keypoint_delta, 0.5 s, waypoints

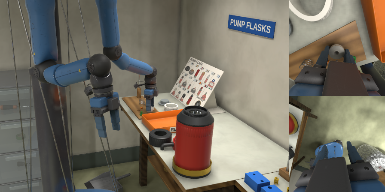R -111 471 996, 14 99 -10, -57 0 -82, 60. L 45 706 1821, 0 100 0, -32 0 -95, 47. Base. Camera 735, 1 33 94, 100 -2 0

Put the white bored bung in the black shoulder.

R500500500 L555337429523503522529495492 B500500500
